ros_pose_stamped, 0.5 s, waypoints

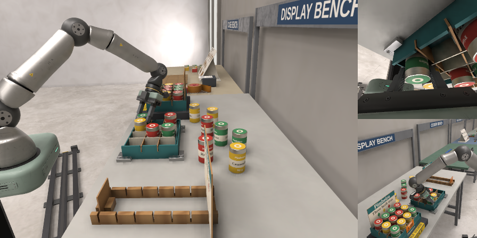R 502 156 76, -43 -36 -83, 64 -77 0, 51. Base. Camera 467 -835 449, 18 91 -36, 98 -21 -5
pose: {position: {x: 0.5024, y: 0.1558, z: 0.0759}, orientation: {x: 0.899, y: 0.325, z: -0.276, w: 0.101}}
gripper: {position: 0.0508}
base: {forward: 0.0000, left: 0.0000, turn_left: 0.000}

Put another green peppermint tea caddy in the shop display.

gripper: {position: 0.0658}
